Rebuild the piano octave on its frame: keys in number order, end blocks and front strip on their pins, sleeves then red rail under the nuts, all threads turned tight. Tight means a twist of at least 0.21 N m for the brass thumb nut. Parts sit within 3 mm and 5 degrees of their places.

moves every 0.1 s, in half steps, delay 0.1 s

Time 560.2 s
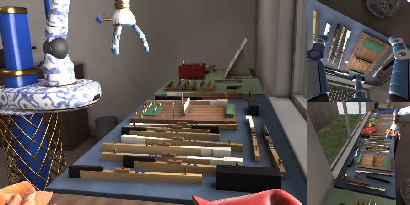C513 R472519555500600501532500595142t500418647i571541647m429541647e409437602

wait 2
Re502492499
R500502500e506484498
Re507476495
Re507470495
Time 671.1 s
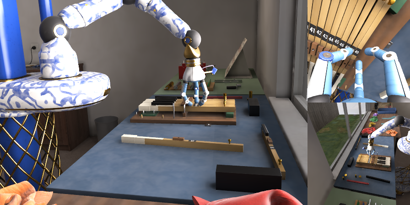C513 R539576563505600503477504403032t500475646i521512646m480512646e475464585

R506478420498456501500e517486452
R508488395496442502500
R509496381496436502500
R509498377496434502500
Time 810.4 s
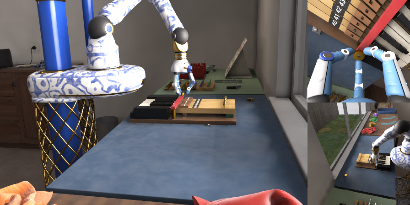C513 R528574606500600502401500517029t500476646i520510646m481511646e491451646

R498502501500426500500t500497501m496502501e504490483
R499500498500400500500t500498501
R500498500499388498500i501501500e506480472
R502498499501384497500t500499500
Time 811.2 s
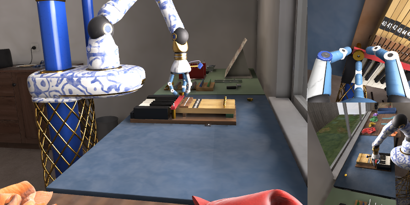C513 R528574606500600502469501405039t500472647i524513646m476513646e493444636

R499498498499384498500e505482465
R500500500500384500500
R501500502500384500500
R500500500500384500500t500503500i498499500m502499500
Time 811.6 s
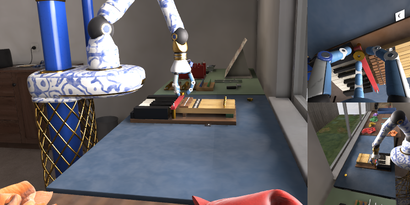C513 R528574606500600502550502414039t500472647i524513646m476513646e495440628

R499498498499384498500t500503499i497499499m503498499
R500498500501384497500t500507498i492496497m509495497
R500500500502384499500t500501500i499500500m501499500e506492463
R500500500500392500500t500505499i495497499m505497498
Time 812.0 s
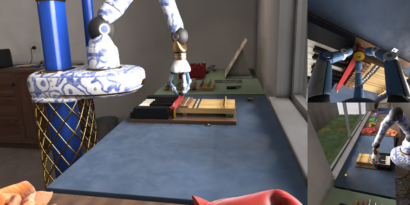C513 R528574606500600502598500481029t500477645i520511645m481511645e496437619

R500500500500432500500t500497501i503502502m496502502
R499500498500474500500
Rt500497501m496503502
R500500500
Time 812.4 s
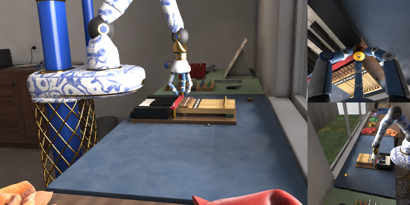C513 R528574606500600502598500522033t500475646i521512646m479512646e497436614

Rt500502500i498499500m503499500
R500498500500502500500t500508500i493496500m508495500
R498498501t500512500i490494500m511494500
Rt500509500i492495500m507496500
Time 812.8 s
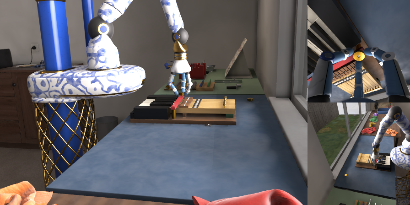C513 R528574606500600502598500521026t500479647i519511647m482510647e497436615

R498500501500504500500t500506496i491495495m510494494
R500500500500522500500t500516490i479488485m523486483
R500502500500542500500t500524483i469482474m533481472
R500500500500552500500t500519490i475487483m525484482
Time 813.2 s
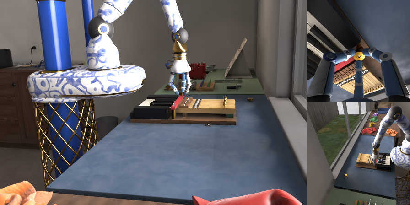C513 R528574606500600502599500511020t500482646i517508646m485510646e496436615

R498498501501554502500t500516491i477491486m522485485
R500496500501554502500t500515492i476493486m520483485
R500496500500552500500i475494486m520482485
R500498500500546500500
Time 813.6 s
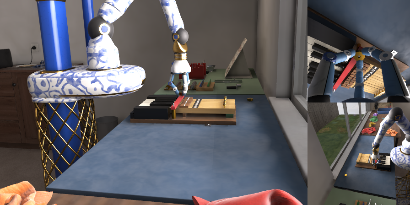C513 R528574606499600502596501472020t500482645i517506646m486511646e496437619

R500498500500540500500i475494486
R500496500500536500500i475495486m520482485
R498496501500536500500t500518490i472493483m523480482
R500498500500536500500t500521488i469491480m526479479
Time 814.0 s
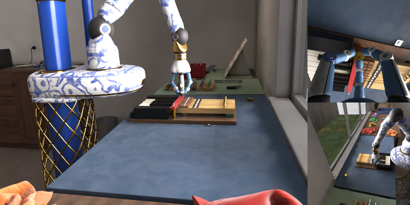C513 R528574606500600502584501446020t500482645i517507646m485511646e496438621

R500498500500536500500t500523486i466490477m528477475
R500496500500536500500
R499496498500536500500e495506519
R499496498500536500500i466491478
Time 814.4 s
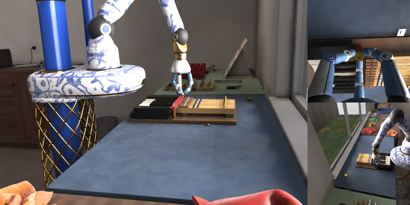C513 R528574607500600502567501426019t500483645i517507645m485510646e495439624

R499496498500536500500
R499496498501536502500
R499496498500536500500i466492478m527476476
R499496498500538500500
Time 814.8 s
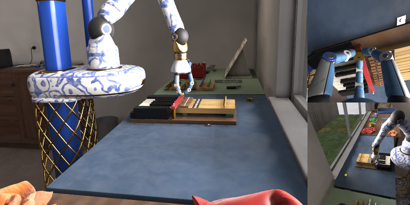C513 R528574607499600502546502411019t500483645i517506645m486511646e495440627

R499496498500538500500t500522487i465493477m527475475
R497496499500536500500
R497496499500534500500
R497496499500522500500i464495477m527473474
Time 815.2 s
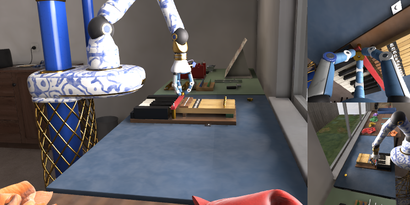C513 R528574607500600502522502402019t500483645i517506645m486511646e494441630

hold
Ri464496477m526473475
R497496499500502500500
Rt501522487i464497477m525472475
R497496499500504500500
R498496501500512500500
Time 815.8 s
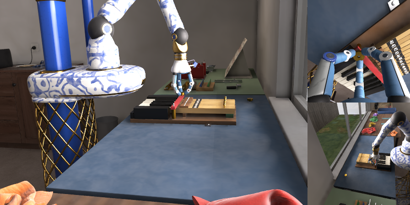C513 R528574607500600502515502401019t500483645i517506645m486511646e494441631

R498498501501522502500
R498498501501528502500t501522488i464497478m525471475
R498496501500530500500
R497496499500530500500t501522488i464498478
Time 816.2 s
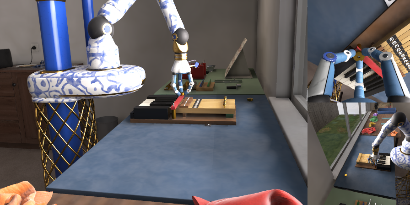C513 R528574607499600502503502400019t500483645i516506645m485511646e494442632

R497498499500530500500
R498498501500530500500e495506515
R496496502500530500500t501522487i464499478m526471474
R496496502500530500500
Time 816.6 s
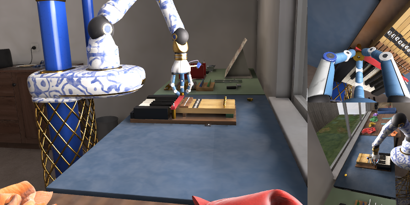C513 R528574606500600502482502402019t500483645i516506645m485511646e494443634

R496498500500530500500t501521488i463500478m525468474
R496498500501530502500
R496496500501530502500t501521488i463502478
R496496502500530500500
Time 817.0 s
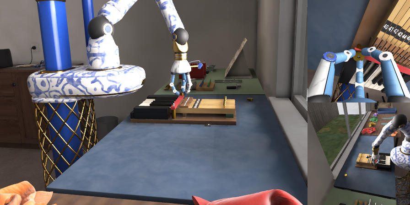C513 R528574606500600502463501407019t500483645i516506645m485512646e493444636

R496498502500530500500t501521488m524467473
R496498502500532500500
R499498503500532500500t501523486i471492481m523466472
R504498498500530500500t501527484i495477492m524475477
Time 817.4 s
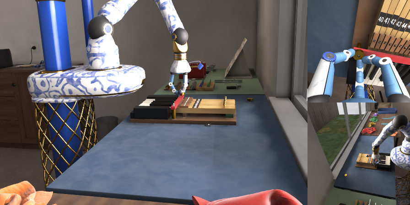C513 R527574607499600502445501416017t500482645i493516635m486507645e493445638

R499498492500530500500t500521488i504485502m523500488
R499496492500530500500t500513493i509492506m516505494e498508512
R499498492500526500500t500497500i521504511m500514504
R500498489500510500500t500487501i531512513m485521508
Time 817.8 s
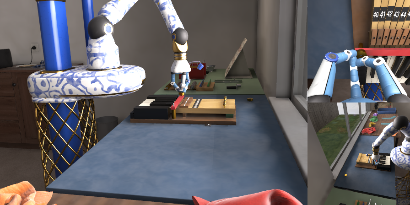C513 R528574608500600502429501430009t500486645i491504634m492490638e492446640

R500498489498496501500t500483502i532512511m482522508
R497502493498492501500t500473504i522507509m492519507
Rt500463503i504498503m511503498
R501506497t500471502i505501503m511498496
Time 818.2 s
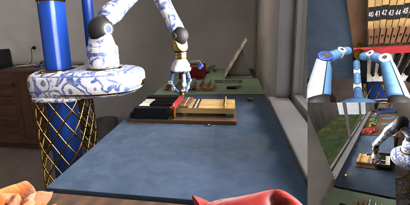C513 R528573607500600502427501432027t500469647i508507639m478508645e492446640

Rt500486499i504501502m509496495
Rt500497498i494495502m515493496
R503502501t500496498i497497505m511495499
R501498502t500495499
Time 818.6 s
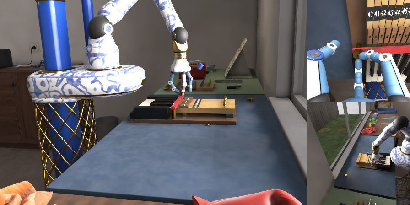C513 R528573606500600502427501432039t500442648i507505638m485508644e492446640

R502496504
R503492503
R503490501t500504500
R502484499t500507500i493496498m512492495
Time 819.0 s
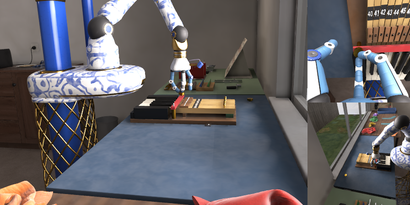C513 R528571607499600502427501432038t500438647i505503644m489507646e491445640

R502486499t500507500i498499499m507495497
R500492500500500500500t500507500i513509500m490506499
R500496500t500523500i524516503m479514502
Rt500522499
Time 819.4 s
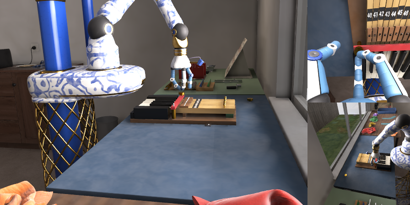C513 R528569606500600502427501432030t500445647i506502644m492504645e489444640

hold
hold
R510490502500490500500i499500500m501499500
R524482505499480498500i499500500m501499500
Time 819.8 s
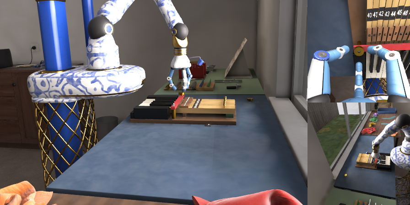C513 R528569606500600502427501432048t500467646i528516647m473516647e489443640

R546484511501462497500t500506498i491495497m509494497
R567492515500446496500t500502500i498499500m501499500
R582496520498434496500t500503499i495497498m505497498
R589498521498428496500t500510497i488493495m512493495e531526496
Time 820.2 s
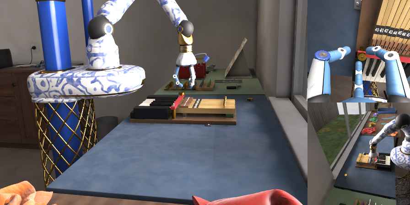C513 R537566609501600502447502415038t500470645i523513645m478513646e490444639

R592498523498426494500t500499500i501500500m499500500e534528492
R592500523498424494500t500504500i496497499m504498499e536526487
R592500523498424494500t500495503i509505504m491505504e539528484
R591500521498426494500m494504502e538532482
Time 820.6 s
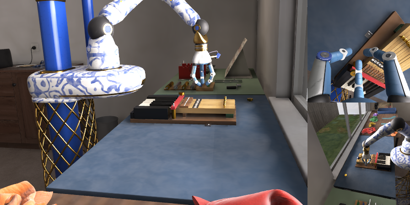C513 R556566614503600501498501400031t500473645i519511644m481511644e498450637

R591500521497426493500i506504502e537534480
R592498523497426493500t500499500e538536478
R592498523496424495500e541540474
R592500523496424495500e543548473
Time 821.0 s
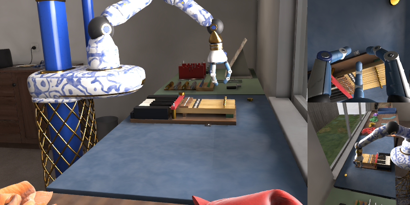C513 R575566618506600501550498414041t500471647i525514647m475514646e506457634

R591504521495426493500
R586510520495430493500
R572524518496442495500
R554540514498456494500
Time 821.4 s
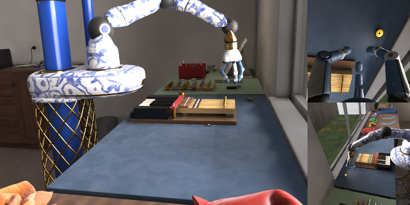C513 R594566623508600501587494452042t500471647i525514647m475515646e515469628

R534550510498470496500
R522556506498482496500
R512554502499492498500
R505546502
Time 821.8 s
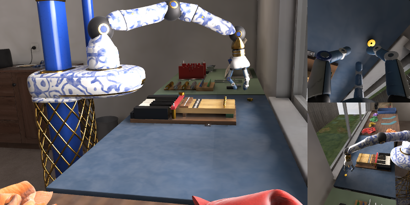C513 R602576625510600501596491475042t500471647i525514647m475515646e521483624

R501526502
R500510500501500497500
hold
hold
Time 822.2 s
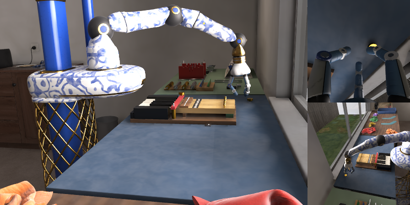C513 R603582626510599502597491476042t500471647i525514647m475515646e522487623

hold
B506504500
B515509500
B522513500
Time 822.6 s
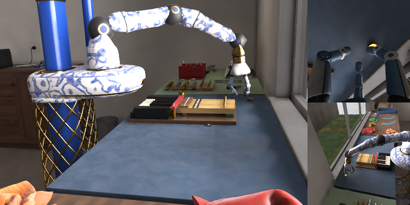C513 R603582626511599502597490476042t500471647i525514647m475515646e523487623

B523513500
B518510500
hold
hold
